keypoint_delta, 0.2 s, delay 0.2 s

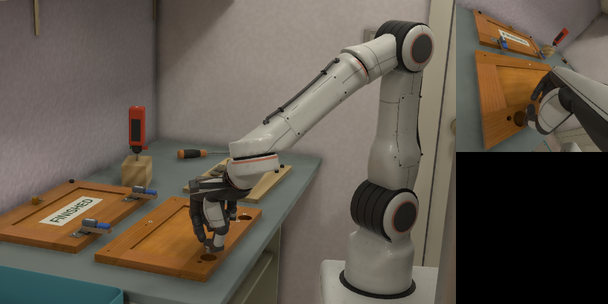R -29 565 1298, -4 99 10, -43 -11 89, 2, tips 25 49 154, 25 85 157, 9 62 105, -14 57 94, -30 55 84. Camera 1391, 1 26 96, 100 -3 0

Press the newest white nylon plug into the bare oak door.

R500507500502501497498500505t500499501i500500500m500500500r500500500l500500500
